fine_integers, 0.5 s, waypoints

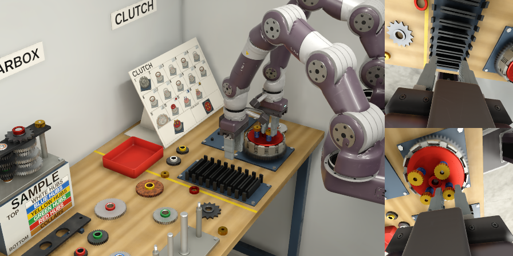R 374 -189 114, 0 0 -100, -98 20 0, 24. L 427 14 135, -1 0 -100, -14 -99 0, 45. Base. Camera -35 1343 1019, 36 -79 -50, -91 -41 0
37408,-18904,11449,-19808,24328,38,2352,42701,1425,13522,31332,-2178,-130,4510,0,0,0

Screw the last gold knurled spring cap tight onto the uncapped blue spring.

37427,-18858,11354,-14586,27789,73,0,42701,1384,13526,31340,-2177,-133,4510,-5,4,-1
